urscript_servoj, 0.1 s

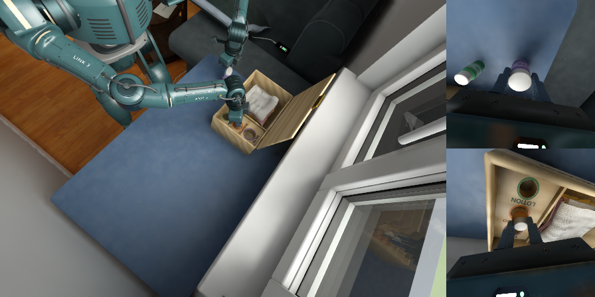R joints 78 -18 -85 47 68 -71 25, 527 193 843, 24 21 -95, -66 75 0, 26. L joints 69 87 -93 132 73 -73 59, 289 342 799, 0 0 -100, -21 98 0, 43. Torso joints 337. Base. Camera 693 -198 1576, -15 33 -93, 64 75 17
servoj([1.3627, -0.3171, -1.4903, 0.8183, 1.1934, -1.2461, 0.4331]) # right
rq_move(195) # right
servoj([1.2028, 1.5258, -1.6159, 2.3004, 1.2775, -1.2823, 1.0307]) # left
rq_move(156) # left
set_torso([0.337])
set_base([0.000, 0.000, 0.0000])

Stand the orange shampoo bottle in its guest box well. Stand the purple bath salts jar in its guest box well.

servoj([1.3596, -0.3174, -1.4922, 0.8169, 1.1919, -1.2431, 0.4329]) # right
rq_move(167) # right
servoj([1.2035, 1.5260, -1.6154, 2.3002, 1.2786, -1.2829, 1.0300]) # left
rq_move(164) # left
set_base([0.000, 0.000, 0.0001])
